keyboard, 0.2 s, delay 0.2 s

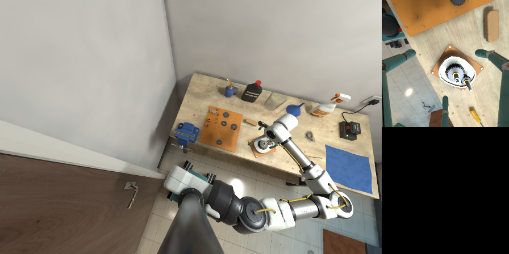R 455 948 274, 0 100 0, 93 0 36, 145, tips 0 -78 200, 68 39 200, -69 40 200. Base. Camera 1096, -1 93 36, 100 1 0

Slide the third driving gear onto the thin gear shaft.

> a47 f1 w4 q3 x35 thumb 0 9 0 index -6 -4 0 middle 6 -3 0
